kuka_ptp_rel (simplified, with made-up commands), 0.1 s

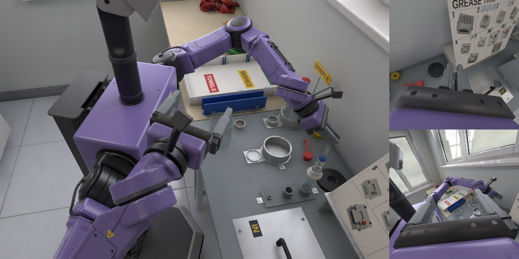R joints 142 95 93 134 151 58 -37, 269 -147 598, 18 98 -7, 98 -18 -7, 94. L joints 109 42 80 106 42 71 43, 625 101 321, 75 -16 -65, -21 -98 -1, 11. Torso joints 765. Base. Camera 346 -527 962, -15 66 -74, 97 23 0

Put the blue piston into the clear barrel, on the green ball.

R: PTP_REL {A1 -0.02, A2 -0.07, A3 -0.02, A4 -0.07, A5 0.00, A6 0.00, A7 -0.01}
L: PTP_REL {A1 -1.70, A2 0.13, A3 -0.38, A4 0.26, A5 -1.89, A6 -0.85, A7 1.33}
L: GRIP(7.4)
